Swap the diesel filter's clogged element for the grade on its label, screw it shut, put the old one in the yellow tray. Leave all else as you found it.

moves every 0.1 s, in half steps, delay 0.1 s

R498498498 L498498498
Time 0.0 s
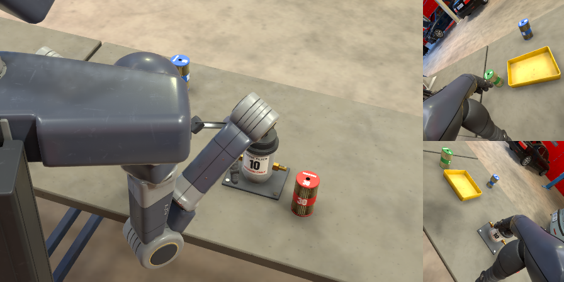C542 R519723488500600500492500600096t515488623i521606624m504606625r487607622l472604602e481728438 L430729529500600500508500400096t515512623i521394624m504394625r487393622l472396602e390721453

B500500497
B502501490
L498500498 B504503481
B505504471
B506505462
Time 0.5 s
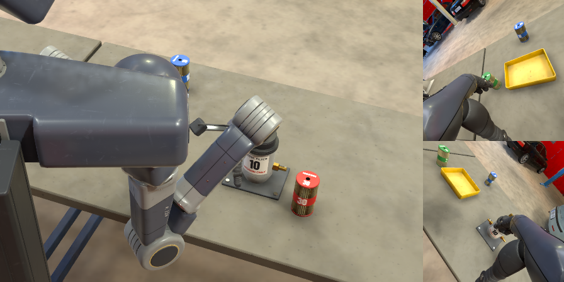C542 R521723486500600500495500600096t515488623i521606624m504606625r487607622l472604602e481728438 L433729530500600500505500400096t515512623i521394624m504394625r487393622l472396602e391721455

B508506453
B510508446
B511508439
B512509433
B513509427
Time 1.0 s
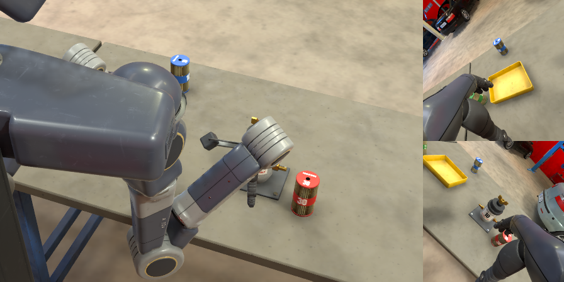C542 R530723473500600500514500599096t515488623i521606624m504606625r487607622l472604602e482728432 L451729532500600500486500401096t515512623i521394624m504394625r487393622l472396602e396721465

B514510423
B514510421
B514510420
B514510420
B514510421
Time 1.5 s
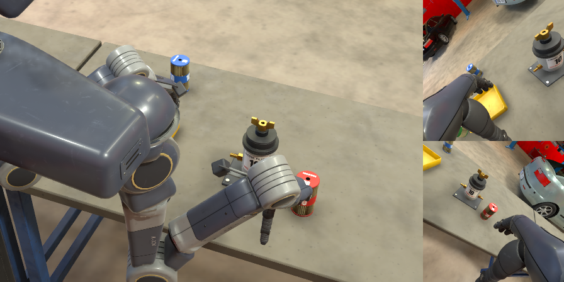C542 R539723446500600500544500590096t515488623i521606624m504606625r487607622l472604602e481728423 L483729527500600500456500410096t515512623i521394624m504394625r487393622l472396602e409721480

B514510423
B513510426
B512509430
B512508436
B511508443
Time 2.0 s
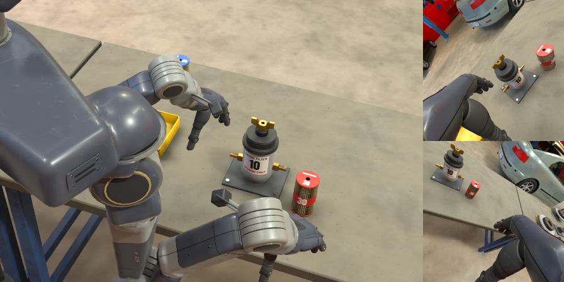C542 R540723421500600500567500574096t515488623i521606624m504606625r487607622l472604602e478728415 L509729514500600500433500426096t515512623i521394624m504394625r487393622l472396602e424721490

B509507450
B507505458
B505504467
B504503476
B502502486
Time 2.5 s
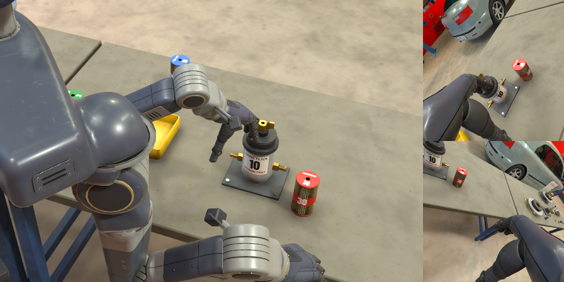C542 R538723407500600500579500562096t515488623i521606624m504606625r487607622l472604602e475728411 L522729504500600500421500438096t515512623i521394624m504394625r487393622l472396602e436721494

hold
hold
B500500500
Rt509505502i500504498m500501500
Rt540529500i501512494m500511498r500505499l500501499
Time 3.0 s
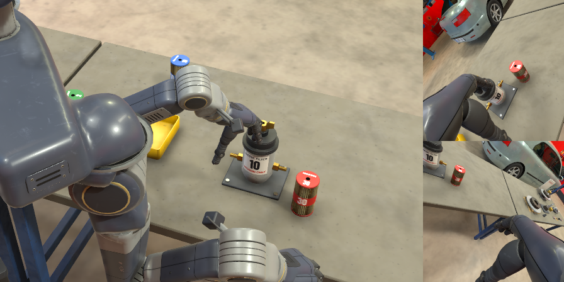C542 R537723405500600500580500561096t515488623i521606624m504606625r487607622l472604602e475728410 L523729502500600500420500439096t515512623i521394624m504394625r487393622l472396602e437721494

Rt558560485i504528483m500527493r498515494l497504497
Rt547583465i505535474m500534486r497523488l493512491
Rt505586453i505528476m501528485r496526484l490518485
Rt481559465i502513487m501516489r497517488l491515485
Rt483526484i501505494m500509492r498513488l494510489
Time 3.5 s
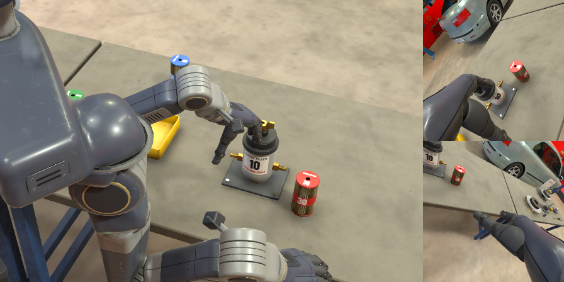C542 R537723405500600500580500561050t580574591i526638604m504642613r484631610l466614595e475728410 L523729502500600500420500439096t515512623i521394624m504394625r487393622l472396602e437721494

Rt489507498i501500500m500501499r499507493l498503496
Rt494496507i502496504m500466518r500489508l499500500
Rt490489514i503485513m500411509r504435520l504468518
Rt484482515i502476516m501398464r507400489l513427507
Rt479482513i501483511m501433439r506417446l517421471
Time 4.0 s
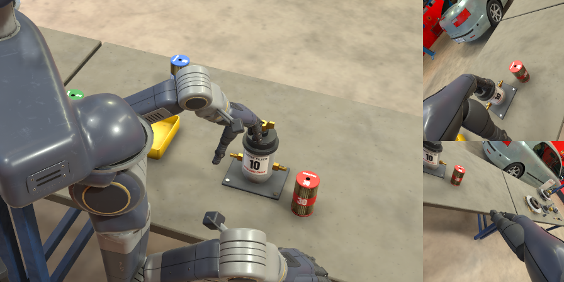C542 R537723405500600500580500561008t555596584i528633608m504607626r484619615l461615594e475728410 L523729502500600500420500439096t515512623i521394624m504394625r487393622l472396602e437721494

Rt483491504i500489506m501480452r504462444l509451452
Rt491495501i500493503l506487465
Rt498497500m500501495l503501486
Rr500501496l501501495
R495500526500498500500t500498500i500499500 L484498519500498500500
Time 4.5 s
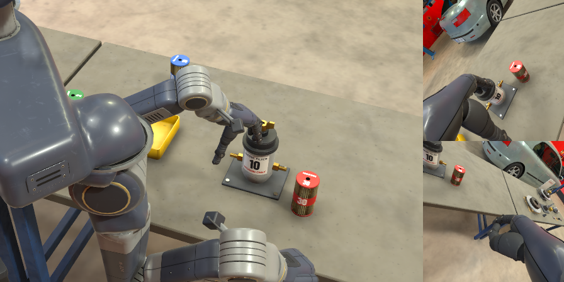C542 R537723405500600500580500561000t533580594i529611621m505540564r490537562l478537556e475728410 L523729502500600500420500439096t515512623i521394624m504394625r487393622l472396602e437721494

R494500560498496502500t500499500 L466494546500496500500
R493500586498492502500t499500500r500500499 L452492570500496500500
R492500600498492502500 L443492584500494500500
R491502606498492502500 L440492588500494500500
R491502608498492502500 L442490586500494500500
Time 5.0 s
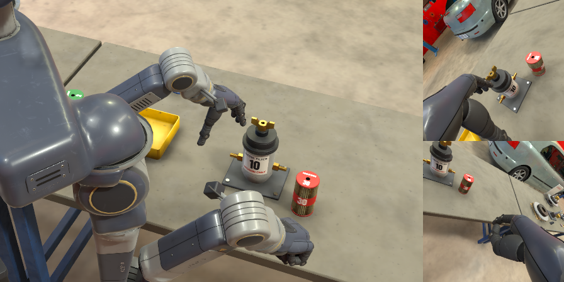C542 R537723422498600498577503564000t533578595i529610621m505541564r490538559l478537555e470728410 L514728516500600500423500437096t515512623i521394624m504394625r487393622l472396602e432723497

R493502607498490502500 L443490584500494500500
R494502605498490502500 L443492584500494500500
R493502607498492502500 L443492584500494500500
R493502607500492502500 L442492586502494500500
R491502606500490502500 L442492586502494500500
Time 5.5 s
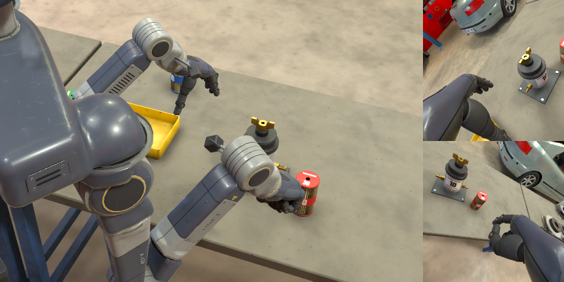C542 R536724454496600495570507571000t532578595i529610621m505541564r490538559l478537554e476728412 L498726543500600500427500432096t515512623i521394624m504394625r487393622l472396602e426725500

R492502604498490502500 L441490584500492500500
R494502605498492502500 L441490584500492500500
R494502605500492502500 L443492584500494500500
R494502605500492502500 L443492584500494500500
R494500605498490502500 L443492584502494500500
